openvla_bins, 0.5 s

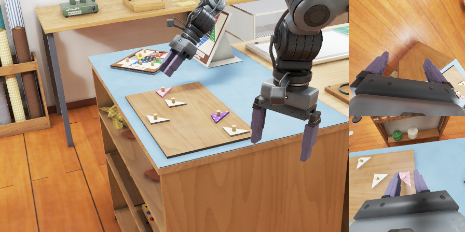R -29 -155 1650, -61 79 4, -42 -36 83, 36. L 205 55 948, -6 91 42, -79 -29 53, 94. Base. Camera 653, -7 -90 -43

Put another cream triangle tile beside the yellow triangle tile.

158 158 62 127 119 125 99 128 128 128 128 128 128 255 128 128 128
